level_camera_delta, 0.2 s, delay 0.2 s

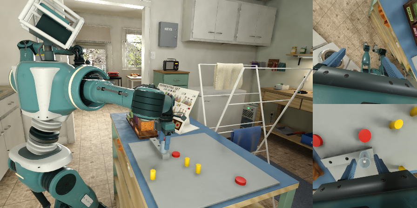R 50 397 770, -1 100 0, 36 0 -93, 52. L -493 182 1179, 0 100 0, 87 0 -49, 110. Base. Camera 469, 1 25 97, 100 -3 0

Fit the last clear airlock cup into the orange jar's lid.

R500508500500500499500 L500500500 B500500500
